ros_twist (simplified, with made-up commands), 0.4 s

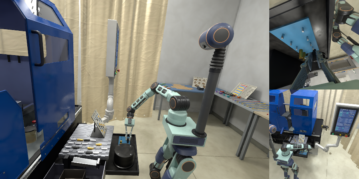R 367 -184 747, 1 71 -70, -100 1 -1, 16. Base. Camera 375 886 1514, -2 -96 -26, -100 0 9

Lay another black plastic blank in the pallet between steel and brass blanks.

twist: {linear: {x: 0.003, y: 0.011, z: 0.090}, angular: {x: -0.19, y: -0.20, z: 0.20}}
gripper: {position: 0.000}
cmd_vel: {linear: {x: 0.000, y: 0.000}, angular: {z: 0.000}}
